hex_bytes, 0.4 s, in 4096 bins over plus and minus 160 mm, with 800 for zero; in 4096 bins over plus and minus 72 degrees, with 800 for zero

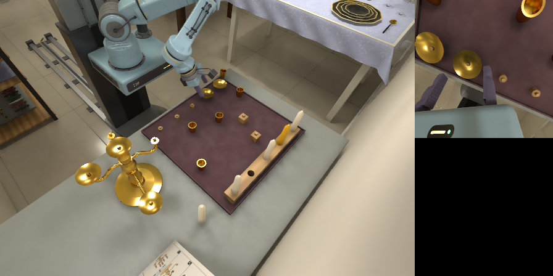R -11 620 654, 43 90 -7, -16 0 -99, 72. Camera 684, 2 82 58, 100 -2 0

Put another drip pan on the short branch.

80F80196F80080080018E
